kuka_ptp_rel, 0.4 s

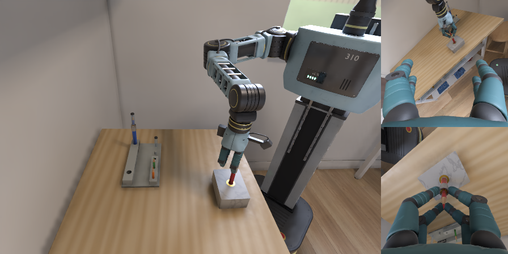R joints 82 26 -87 82 -97 88 -140, 522 -96 120, 0 0 -100, 96 28 0, 12, tips 19 -15 131, 19 13 131, -19 4 131, -19 -7 131. L joints 10 42 27 131 -85 96 -143, 407 238 319, 42 -70 -57, -88 -19 -43, 112, tips 19 66 131, 19 -66 131, -19 -66 131, -19 66 131. Torso joints 662. Base. Camera 957 97 551, -64 -52 -56, -67 74 8

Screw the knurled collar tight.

R: PTP_REL {A1 -1.09, A2 1.17, A3 1.14, A4 3.31, A5 -0.93, A6 1.00, A7 37.38}
R: GRIP(0.0)
L: PTP_REL {A1 -0.03, A2 -0.02, A3 0.05, A4 0.01, A5 0.02, A6 0.02, A7 -0.02}
